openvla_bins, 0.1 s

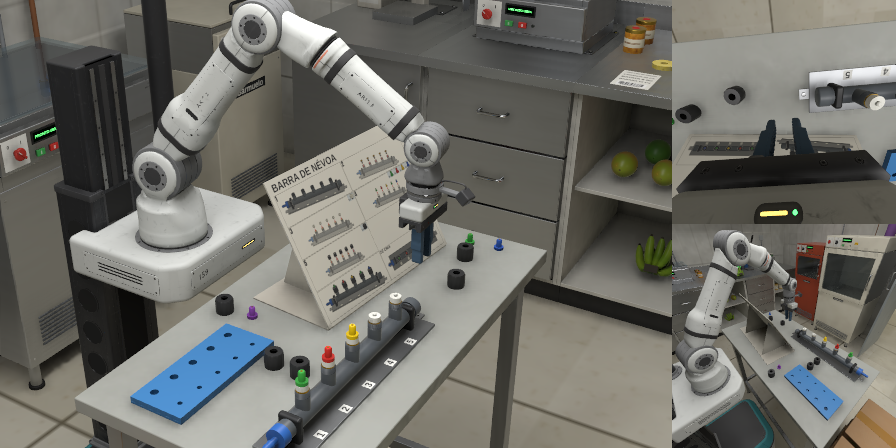R 164 55 1795, 0 89 46, -53 39 -76, 23. Camera 987, -1 -89 -46

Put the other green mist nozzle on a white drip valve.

137 123 145 128 128 128 53
